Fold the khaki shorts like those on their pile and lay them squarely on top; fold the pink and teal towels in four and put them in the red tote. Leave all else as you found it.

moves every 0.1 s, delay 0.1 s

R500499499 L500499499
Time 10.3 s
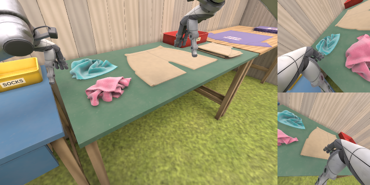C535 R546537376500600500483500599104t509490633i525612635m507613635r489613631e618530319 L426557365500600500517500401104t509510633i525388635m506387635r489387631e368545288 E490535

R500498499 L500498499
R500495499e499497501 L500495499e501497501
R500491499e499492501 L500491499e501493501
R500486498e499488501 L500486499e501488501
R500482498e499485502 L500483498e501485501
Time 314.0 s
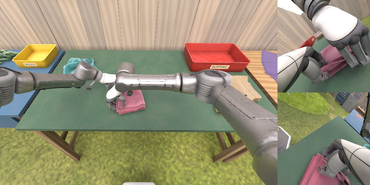C549 R475650357522597504404523485028t515529634i524573636m506573635r489573632e568583328 L471651385522598504404522485012t518457631i524430634m506427634r489428632e392568319 E500549

R490500497t501509498i500495498m500497499r500494500 L490499498t499496499i500504499m500503500r500502500
R488499497t501508498 L488499497t498503502i500502500m500501501
R487499496t499497501i500501501m500501501r500503500 L487499496t498506502i500501500m500500501r500502500
R487498496t499493502m500502501 L487498496t498506502r500502500
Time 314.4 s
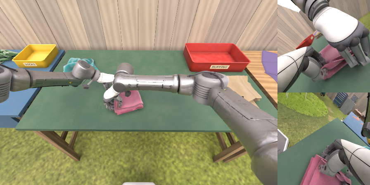C549 R470651356520598503403520485018t516535633i524569634m506570635r489568632e564584328 L466650384519598503403519485010t518456631i525430634m506429635r489431632e389567318 E500549

R487497497t498492502 L487498497r500502500
R488493497500500502500t500497501 L488493498500500501500t499504501i500499500
R491487498500500503500 L490488498500500503500t499503501i500499501
R494480498500500505500t500501500 L494479498500500505500t499503501
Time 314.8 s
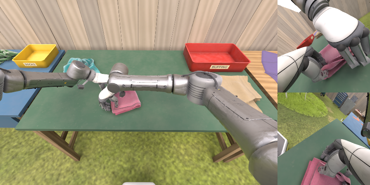C549 R465649355519598503403519485028t515528635i524572636m506572635r489573632e561583329 L461649383519598503403519485015t517461633i525429634m506429635r489432632e387564316 E500549

R496474498499500506500 L497473498499500506500i500499501m500499500
R501470498499500508500 L502469499498500508500t499507501i500501500m501500500r500496500
R506469500499500509500e518492503 L505469499498500509500t499508501i500499500m500499500r500495500
R506479500499500507500 L506477500499500507500
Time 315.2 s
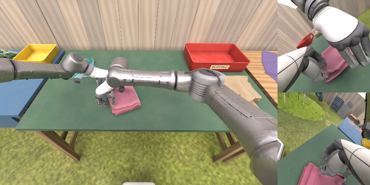C549 R464636355507600502401508485027t515529635i524572636m506572635r489573632e566580330 L460636383507600501402507484022t516467634i525429635m507429635r489429632e387550318 E500549

R503490500
R500498499499500500500
hold
hold
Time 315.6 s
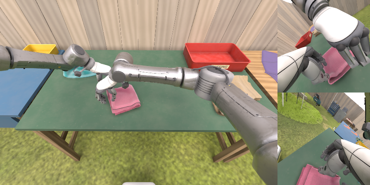C549 R464634355505600501401505485027t515529635i524572636m506572635r489573632e567580330 L460634383504600501401505484026t515470634i525428635m506428635r489428632e388547319 E500549

hold
hold
R502499499 L502499498
L503499498
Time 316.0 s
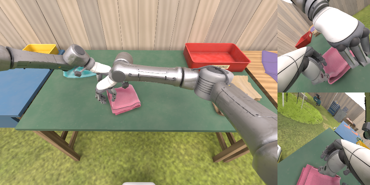C549 R464634355505600501401505485027t515529635i524572636m506572635r489573632e567580330 L460634383504600501401505484026t515470634i525428635m506428635r489428632e388547319 E500549

R501499498 L504498499
L503498499
hold
hold
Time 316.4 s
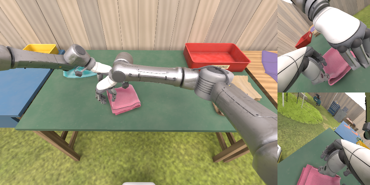C549 R464634355505600501401505485027t515529635i524572636m506572635r489573632e568580330 L461634383504600501401505484026t515471634i525428635m506428635r489428632e388546319 E500549

R502498499t500501500
R506495497500502501500t500497500i500503500m500503500r500503500 L503497499t499504500i500497500m500496500r500496500
R512490496500504502500t499494500i500507500m500506500r500507500 L505495500t499507500i500493500m500493500r500493500
R519484493500507503500t499491500i500510500m500509500r500509500 L509492500500500501500t499509500i500492500m500491501r500491500
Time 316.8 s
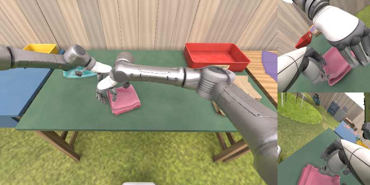C549 R467631354503600501401504489035t514525635i524576636m506576635r489577632e572580329 L462633383504600501401505484036t514475634i525423635m506423635r489423632e389546319 E500549

R525480492500509504500t499492500i500508500m500508500r500508500 L511489500500499502500i500494500
R531477490500511504500 L513488500499499502500
R535476490500513505500 L514490500499499502500
R536477493499514505500 L516493500500498503500
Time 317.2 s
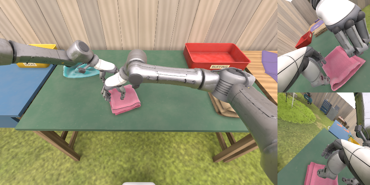C549 R478623351498600501400498504047t513519635i525583636m506583635r489583632e588580326 L466629384502600500401502483045t514480634i525419635m506419636r488418632e392542322 E500549

R536480496499514504500 L517496499500498503500
R537483497500514502500 L518498498499498503500
R537485498501514502500 L520500496499497503500
R538487498501514502500 L522502494499497503500
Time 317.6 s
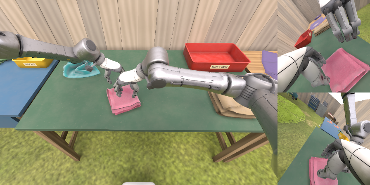C549 R495615350492600503404492527048t513519635i525583636m506583635r489583632e604580319 L475629383497600499402497479045t514480634i525419635m506419636r488418632e398538325 E500549

R538488498500515501500 L524502494500497504500
R538489498500515501500 L524503493500497504500
R538489499501515501500 L524504492499497503500
R538490499501514501500 L523505492499497503500
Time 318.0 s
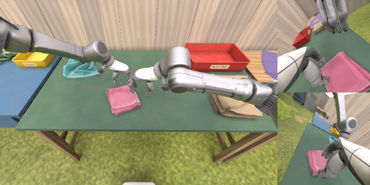C549 R509611350491599506411490545048t513519635i525583636m506583635r489583632e618580310 L483630381492600497403492475045t514480634i525419635m506419636r488418632e407534329 E500549

R538490498501514501500 L521505492499497503500
R538490498501515501500 L520505492500498503500
R537489498501515502500 L518506492500498503500
R536489498501515502500 L515507494499497504500
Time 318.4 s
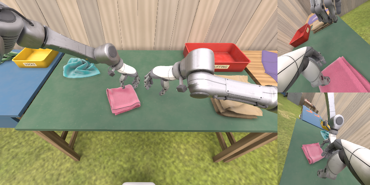C549 R525607349490599509423487563048t513519635i525583636m506583635r489583632e630579298 L491633378488599496405487472045t514480634i525419635m506419636r488418632e416531332 E500549

R535489499500514501500 L511507495499497504500
R534488499500514501500 L507507497500497503500
R533487499500515501500 L503507498500498502500
R532486499500515502500 L500508499
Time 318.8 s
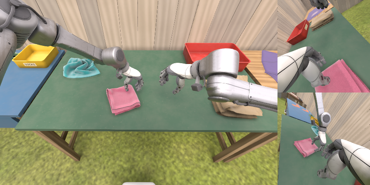C549 R540602349490599511439485578048t513519635i525583636m506583635r489583632e639575288 L495637377483598494407482468045t514480634i525419635m506419636r488418632e424529334 E500549

R531485500499514502500 L499510499
R530485501499514502500e512491482 L499511499500500500500
R528484502499514502500e496533487 L499511499
R529484502499514502500e480566492 L499513499
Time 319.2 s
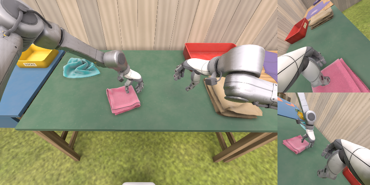C549 R554594350488598513460483590048t513519635i524583636m506583635r489583632e644576279 L495642377483598494407482468045t514480634i525419635m506419636r488418632e425533335 E500549

R530485501498514502500e478558495 L499514499500500500500
R527486501498513501500e489526497 L499514499
R523486501499512501500e500503497 L499512499
R518488501499509501500e503496498 L499510498
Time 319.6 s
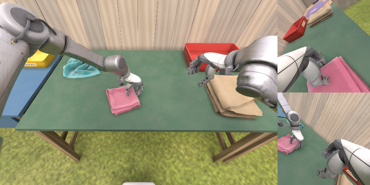C549 R566589351487598513477484596048t513519635i524583636m506583635r489583632e639590276 L495648377483598494407482468045t514480634i525419635m506419636r488418632e425538335 E500549

R512491500499507500500e503495500 L499507498
R506495500500504500500 L499503499
hold
hold
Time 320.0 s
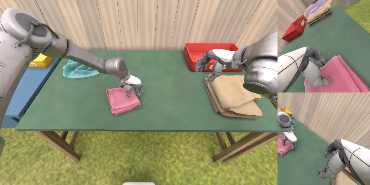C549 R568588351487598513482485597048t513519635i524583636m506583635r489583632e641589275 L495650377483598494407482468045t514480634i525419635m506419636r488418632e425540335 E500549

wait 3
R497499499 L498499499
R496499499 L496499500
hold
L498500499
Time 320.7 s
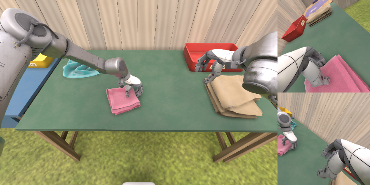C549 R568588351487598513482485597048t513519635i524583636m506583635r489583632e640589276 L494650377483598494407482468045t514480634i525419635m506419636r488418632e425540335 E500549

hold
hold
hold
L499500499
L498502499
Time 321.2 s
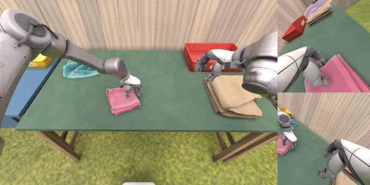C549 R568588351487598513482485597048t513519635i524583636m506583635r489583632e640589276 L494650377483598494407482468045t514480634i525419635m506419636r488418632e425540335 E500549

L498503499
L498503499
L499503498
L499502498
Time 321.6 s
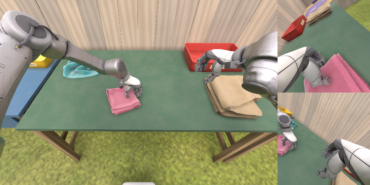C549 R568588351487598513482485597048t513519635i524583636m506583635r489583632e640589276 L493652377483598494407482468045t514480634i525419635m506419636r488418632e425542335 E500549

Lm501500499
L499501499
L498502499
hold
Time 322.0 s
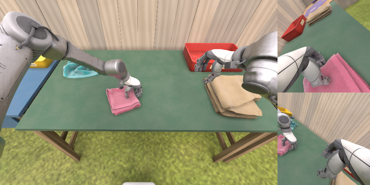C549 R568588351487598513482485597048t513519635i524583636m506583635r489583632e640589276 L493652377483598494407482468045t514480634i525419635m507419635r488418632e425542335 E500549

hold
L499501498m500499501
L499502498
L499502499500500501500
Lm499499501
hold
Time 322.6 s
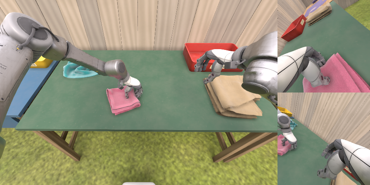C549 R568588351487598513482485597048t513519635i524583636m506583635r489583632e640589276 L493652377482598494407481468044t514480634i525419635m507419635r488418632e425542336 E500549

L498502498i501499501
Lm500499501
Lt500500499
hold
Li500498500
hold
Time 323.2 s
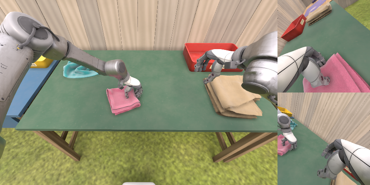C549 R568588351487598513482485597048t513519635i524583636m506583635r489583632e640589276 L493652377482598494407482468045t514480633i525419636m506418636r489418632e425542336 E500549

Lt500499501i500503500m500503500r500503500
L499501499499500502500t501496501i500505500m500506499r500506500
L499501499498500504500i500505500
L498501498498500504500t501495500i500505500m500506500r500506500
L497501498499500503500t501495500i500505500m500505500r500506500
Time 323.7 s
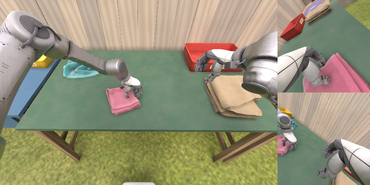C549 R568588351487598513482485597048t513519635i524583636m506583635r489583632e640589276 L493652377479598492408478468038t514478634i525424635m506423635r489423632e428541336 E500549

L496501498499500503500t501495500i500505500m500505500r500506500
L496501498499500503500t501495500i500505500m500505500r500506500
L496501497499500504500t501494500i500505500m500505500r500506500
L496500497499500504500t501494500i500505500m500505500r500506499
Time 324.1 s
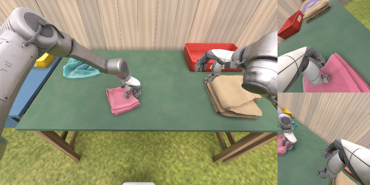C549 R568588351487598513482485597048t513519635i524583636m506583635r489583632e640589276 L492653376475597491409474468028t515474634i525430635m506429636r489430632e431539336 E500549

L497500498498500505500t501494500i500505500m500506500r500507499
L497501498498500505500t501494500i500505500m500506500r500506500
L497501498498500506500t501493500i500506500m500506500r500505500
L497501498498500506500t501497499i500506500m500507499r500506500
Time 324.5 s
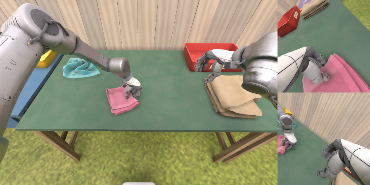C549 R568588351487598513482485597048t513519635i524583636m506583635r489583632e640589276 L491653376469594489411467469020t515471635i525435636m506435636r489437632e436537337 E500549

L497501498498500507500i500507500m500507499r500507499
L497501498497500508500i500507500m500508499r500507499
L497501498498500507500i500507499m500507499r500506499
L497501498499500505500i499508499m500507499r500506500
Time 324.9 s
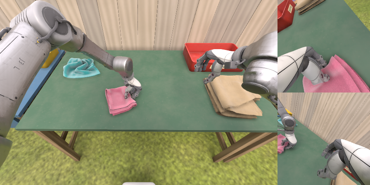C549 R568588351487598513482485597048t513519635i524583636m506583635r489583632e640589276 L489653375458590485415455471017t514475635i525442636m506441637r488444632e443536337 E500549

L497500499i499507498m500507499
Lt501491499i499503499m500503499
L498500499t503477495i498509497m500506497
L498501498t504465490i496515494m499509495
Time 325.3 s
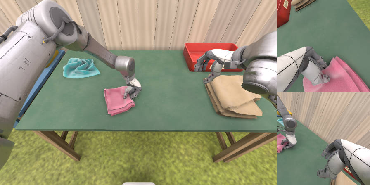C549 R568588351487598513482485597048t513519635i524583636m506583635r489583632e640589276 L489653375456589485416454471016t514476635i525445636m507444637r488447632e444536337 E500549

Lt505458485i495520491m499512494
L499500499t505459485i495519491
Lt505460485i495519491m499512494
Lt505459484i495520490m499513493
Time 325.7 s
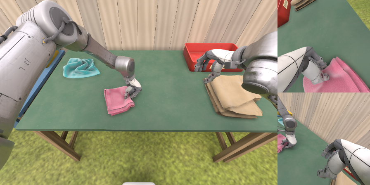C549 R568588351487598513482485597048t513519635i524583636m506583635r489583632e640589276 L489654375456589485416454471010t515472635i525447636m506444636r488446633e444536337 E500549

L499499499t505459484
L497494498500500498500t505459484m499514493
L495488497501500497500t505459485m497513494e484496499
L492480497502500495500t505459485e474492498
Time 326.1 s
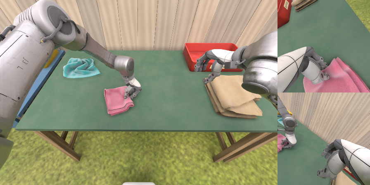C549 R567588351487598513482485597048t513519635i524583636m506583635r489583632e640589276 L488651375458590485415455471009t515472635i526447635m509445636r488446633e441534336 E500549

L489474496503500493500t505459484
L486468497503499491500t505459484m497514493
L484466497503498491500t505459484
L482465499503497491500t505459484
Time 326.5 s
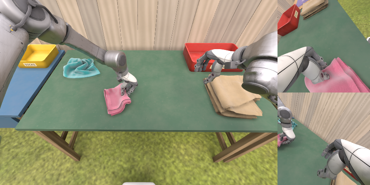C549 R568588351487598513482485597048t513519635i524583636m506583635r489583632e640589276 L483638374470595490411468467009t515471635i526446636m510444637r488445633e426526334 E500549

L480465500503496491500t505459484
L479466501503496491500t505460484
L478466501503496491500t505460484
L477468500503496491500t505460484
